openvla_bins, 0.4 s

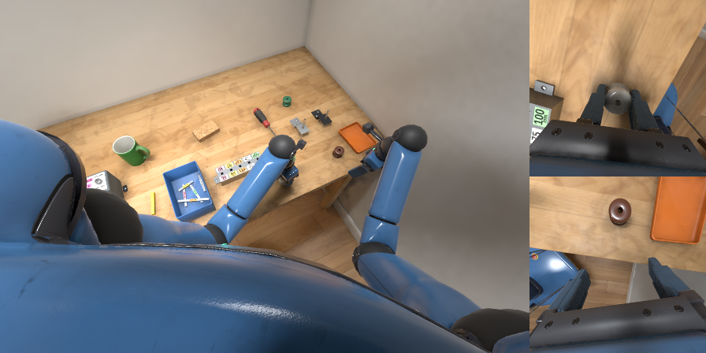R 342 -45 784, -12 22 97, 71 -66 24, 94. L 74 6 818, 11 38 92, 59 72 -37, 39. Camera 757, 0 -45 -89

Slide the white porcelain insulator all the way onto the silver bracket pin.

128 128 128 128 128 128 255 134 98 109 128 128 128 88
